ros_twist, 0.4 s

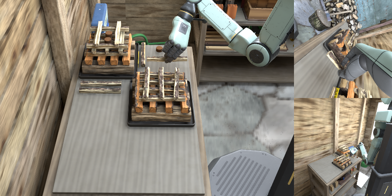R 499 122 103, 42 28 -87, -56 83 -1, 5, tips 20 38 148, 22 71 150, 8 53 80, -13 50 71. Base. Camera -137 1154 1015, 42 -59 -69, -81 -59 1

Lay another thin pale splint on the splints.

twist: {linear: {x: -0.065, y: 0.154, z: 0.165}, angular: {x: 0.00, y: 0.01, z: -0.07}}
gripper: {position: 0.000}
thumb: {thumb_x: 0.000, thumb_y: 0.011, thumb_z: -0.003}
index: {index_x: 0.001, index_y: -0.009, index_z: -0.003}
middle: {middle_x: 0.000, middle_y: 0.003, middle_z: -0.007}
ring: {ring_x: 0.000, ring_y: 0.003, ring_z: -0.006}
cmd_vel: {linear: {x: 0.000, y: 0.000}, angular: {z: 0.000}}
